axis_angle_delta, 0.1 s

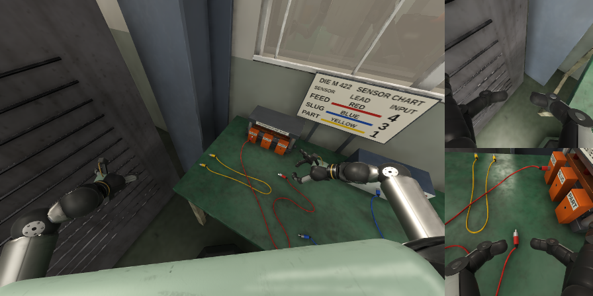R 466 -389 99, 52 53 -67, 78 -61 12, 32, tips 0 -26 129, 23 103 129, 0 24 131, -23 103 129. L 476 369 168, 75 6 -66, 0 -100 -9, 31, tips 0 25 129, 23 -102 129, 0 -24 131, -23 -103 129. Base. Camera 128 -8 719, 63 -6 -77, -9 -100 0

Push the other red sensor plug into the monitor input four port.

right position: 0.0 0.1 -0.2; rotation: 0.02 0.06 -1.00 1.0; gripper: 3.3; thumb: 0.0 0.0 0.0; index: 0.0 0.0 0.0; middle: 0.0 0.0 0.0; ring: 0.0 0.0 0.0
left position: 0.0 0.0 0.0; gripper: 3.2; thumb: 0.0 0.0 0.0; index: 0.0 0.0 0.0; middle: 0.0 0.0 0.0; ring: 0.0 0.0 0.0
